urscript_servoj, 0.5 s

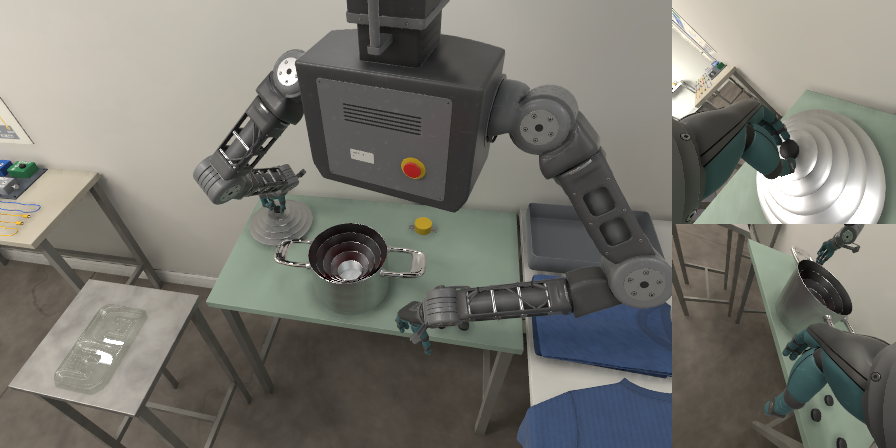R joints -17 48 -105 115 -53 -57 58, -142 -95 151, -7 -15 -99, 46 87 -17, 79, tips 15 0 124, 21 93 125, 4 94 126, -12 94 122. L joints -44 34 7 96 -8 -56 105, 181 566 84, 0 -1 -100, -14 -99 1, 30, tips 16 -27 123, 23 -72 125, 6 -72 125, -10 -40 64. Torso joints 622. Base. Camera -692 -291 1171, 58 40 -71, 47 -87 -11
servoj([-0.2917, 0.8307, -1.8271, 2.0021, -0.9197, -0.9950, 1.0132]) # right
rq_move(45) # right
set_thumb([0.015, 0.000, 0.124]) # right
set_index([0.021, 0.093, 0.125]) # right
set_middle([0.004, 0.094, 0.126]) # right
set_ring([-0.012, 0.094, 0.122]) # right
servoj([-0.7597, 0.5999, 0.1179, 1.6684, -0.1407, -0.9803, 1.8388]) # left
rq_move(175) # left
set_thumb([0.016, -0.027, 0.123]) # left
set_index([0.023, -0.072, 0.125]) # left
set_middle([0.006, -0.072, 0.125]) # left
set_ring([-0.010, -0.040, 0.064]) # left
set_torso([0.622])
set_base([0.000, 0.000, 0.0000])

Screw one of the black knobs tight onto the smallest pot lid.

servoj([-0.2921, 0.8313, -1.8276, 2.0049, -0.9194, -0.9959, 1.0118]) # right
rq_move(46) # right
servoj([-0.3025, 0.3308, 0.3650, 1.4047, -0.0540, -1.6809, 2.3104]) # left
rq_move(147) # left
set_thumb([0.015, -0.019, 0.125]) # left
set_index([0.023, -0.074, 0.126]) # left
set_middle([0.006, -0.074, 0.126]) # left
set_ring([-0.010, -0.040, 0.066]) # left
set_torso([0.621])
